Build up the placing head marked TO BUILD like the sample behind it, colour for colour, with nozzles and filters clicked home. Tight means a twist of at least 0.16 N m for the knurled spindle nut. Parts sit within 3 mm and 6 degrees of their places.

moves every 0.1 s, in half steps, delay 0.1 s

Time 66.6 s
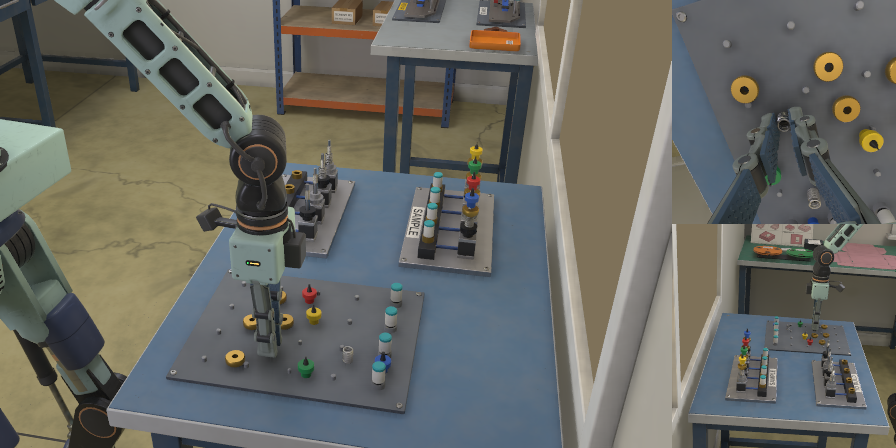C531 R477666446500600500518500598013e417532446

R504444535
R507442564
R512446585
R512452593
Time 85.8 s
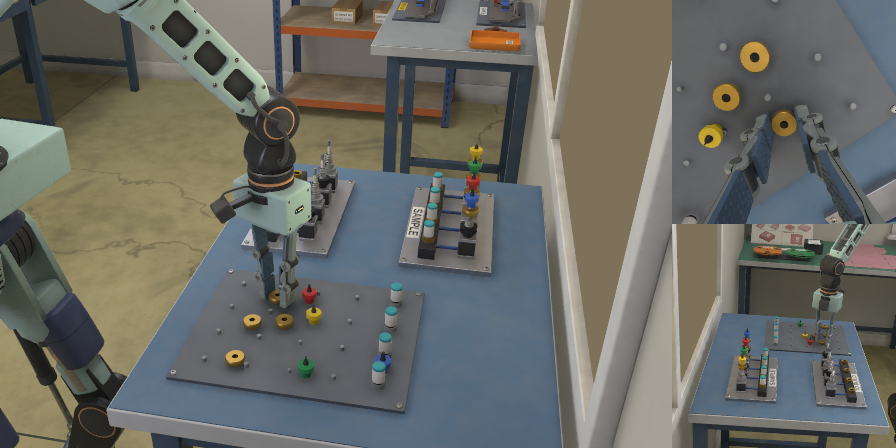C531 R477667476500600500418500557025e422534450

R503428520500466500500
R507416538500434500500e472478495
R513418564499420501500e487488501
R516432583499418501500e507498513
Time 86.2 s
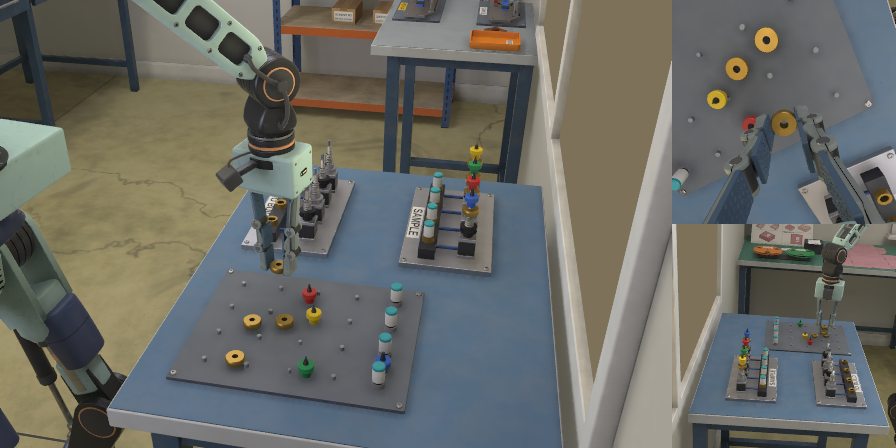C531 R478652480501600500406501534025e416528450

R519448597500418500500e523508520
R520460602500420500500e533518524
R522466603500420500500
R520472607500420500500
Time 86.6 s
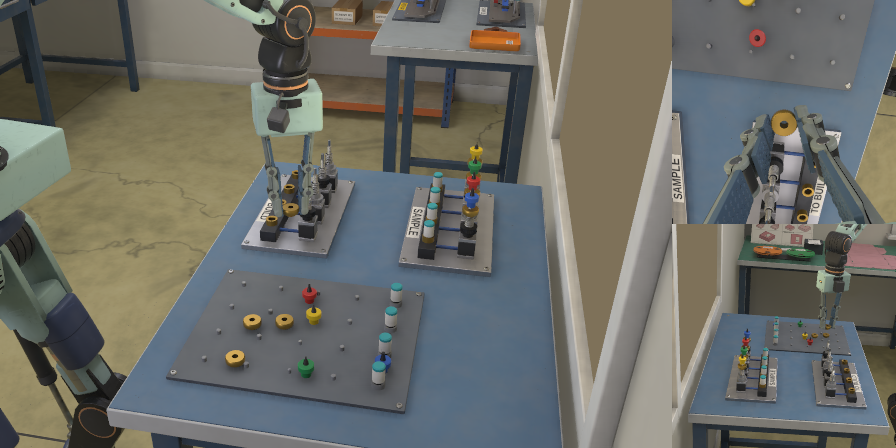C531 R481641497500600500402500480025e420529454

R522478609501418499500
R522484609501418499500
R522488609500420500500
R520490610500420500500e548546562
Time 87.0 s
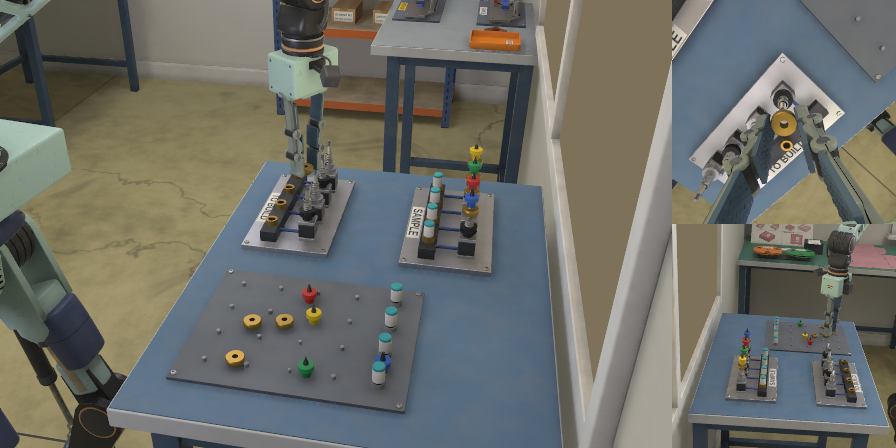C531 R487635524500600500438500422025e430536464

R520494610501418499500e546550565
R522500609501418499500
R522506606501420499500
R520512599501420499500
